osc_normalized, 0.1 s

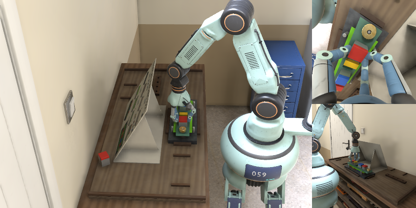R -112 -355 93, 1 1 -100, -1 -100 -1, 21, tips 0 -41 146, 5 6 142, -5 6 142. Base. Camera 1344 -292 1165, -82 -9 -56, -9 100 -3

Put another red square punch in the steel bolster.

[0.000, 0.000, -0.006, 0.000, 0.000, 0.000, 0.91, 0.000, -0.062, 0.025, 0.047, 0.034, 0.047, -0.043, 0.034, 0.044, 0.000, 0.000, 0.000]
